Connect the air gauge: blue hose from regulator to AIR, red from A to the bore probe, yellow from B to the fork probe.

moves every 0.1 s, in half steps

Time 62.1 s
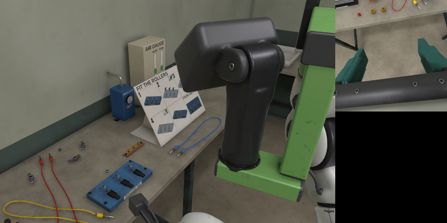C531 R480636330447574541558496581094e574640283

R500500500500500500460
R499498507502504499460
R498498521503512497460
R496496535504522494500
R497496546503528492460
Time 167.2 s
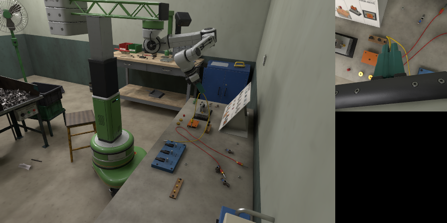C527 R559606524557582504507500400003e569535589

hold
hold
hold
hold
hold
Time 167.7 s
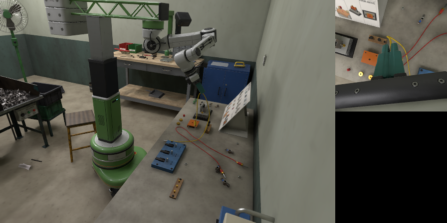C527 R559606524557582504507500400003e569535589

hold
hold
R499474496500506500500
R500448490500512500500
R503424485500516500500
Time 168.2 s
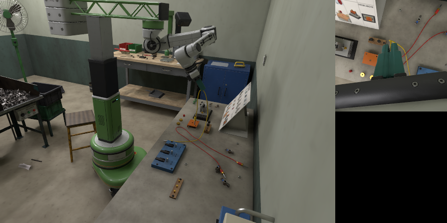C527 R559601523557582501503500400003e569532590

R505414481500518500500
R503406481500520500500
R501406482500522498500e486448523
R503406483500522498500e484448523
R503406481500520500500e484452521
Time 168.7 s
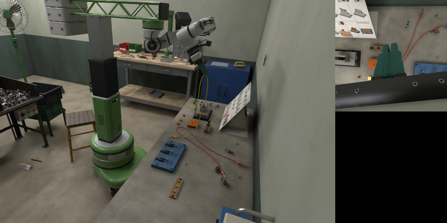C527 R560575518557582490483500401003e566520596

R501406484500520500500
R499406484500520500500
R499406486500520498500e492482514
R500406488500520500500e497496507
R500406488500520500500
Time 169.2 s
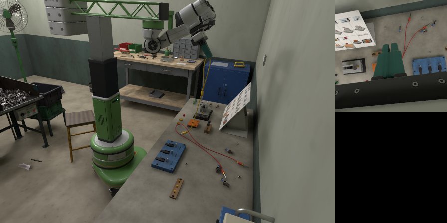C527 R560550514553582480465500406003e563513600

R498410488500518500500
R498424488500514498500
R499442492500512498500
R499468496
R500488498500502500500
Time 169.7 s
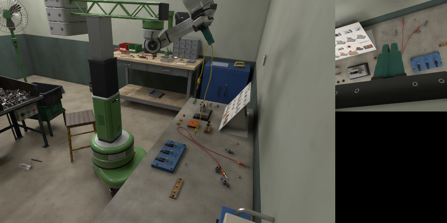C527 R560536512552582475456500410003e561509600

hold
hold
hold
hold
hold
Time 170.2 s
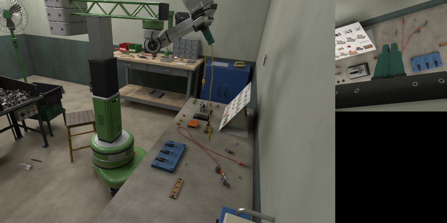C527 R560536512552582475456500410003e561509600

hold
hold
hold
hold
hold
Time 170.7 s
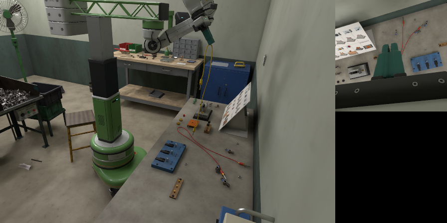C527 R560536512552582475456500410003e561509600

hold
hold
hold
hold
hold
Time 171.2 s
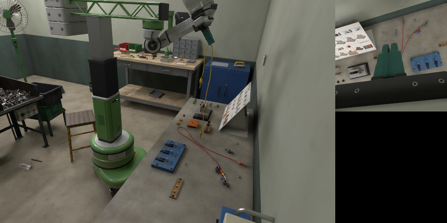C527 R560536512552582475456500410003e561509600

hold
hold
hold
hold
hold
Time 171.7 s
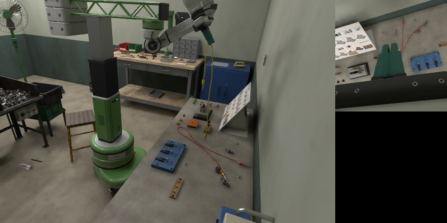C527 R560536512552582475456500410003e561509600

hold
hold
hold
hold
hold
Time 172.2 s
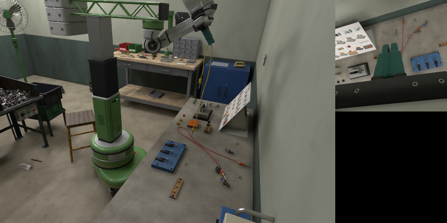C527 R560536512552582475456500410003e561509600

hold
hold
hold
hold
hold
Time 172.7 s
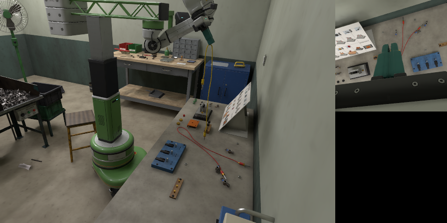C527 R560536512552582475456500410003e561509600

hold
hold
hold
hold
hold
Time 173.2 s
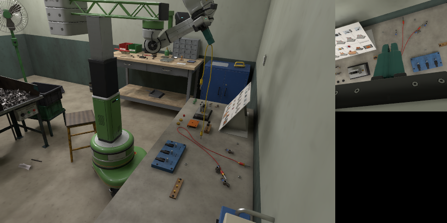C527 R560536512552582475456500410003e561509600

hold
hold
hold
hold
hold
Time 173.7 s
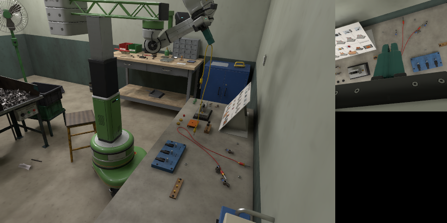C527 R560536512552582475456500410003e561509600

hold
hold
hold
hold
hold
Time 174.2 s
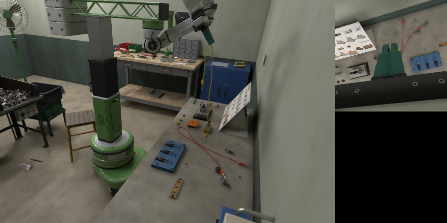C527 R560536512552582475456500410003e561509600

hold
hold
hold
hold
hold
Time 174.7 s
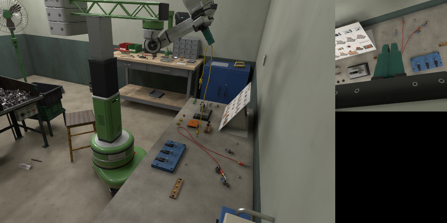C527 R560536512552582475456500410003e561509600

hold
hold
hold
hold
hold
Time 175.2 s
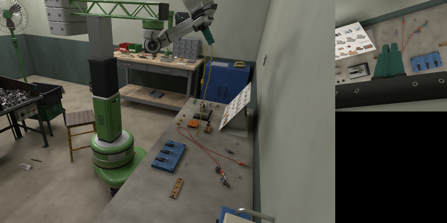C527 R560536512552582475456500410003e561509600

hold
hold
R496498499500500502500
R483492485499500508500
R466484468499502516500
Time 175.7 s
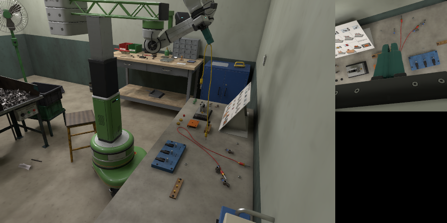C527 R558535510548584475456498410003e561509599

R448476448498502525500e490494443
R436470436499502531500e483492428
R428466430498506533500e479496418
R426466426497510531500e477502417
R425470424497514527500e473502419
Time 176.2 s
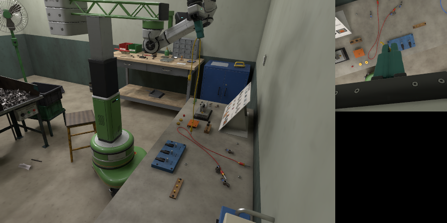C527 R540527493523593472453485413003e556508580

R423474423495518519500e469500420
R425480420494522511500e466500425
R427484420492528503500e463500430
R431490423491530496500e463500440
R436494428488532490500e466500447
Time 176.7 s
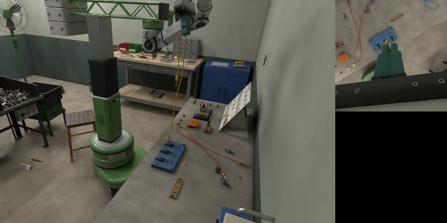C527 R523523474511593465438479425003e547508561

R438496430486532488500e469504453
R439498432486532488500e471516450
R439498432486532488500e470524445
R439498432484532491500
R439496432484532491500
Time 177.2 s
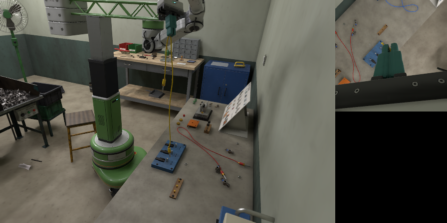C527 R506522454507586450415478451003e539511547

R439496432482532491500
R439496432482532493500
R439496434483532495500
R437496434483532495500e467516465
R437496434481532497500e468516467
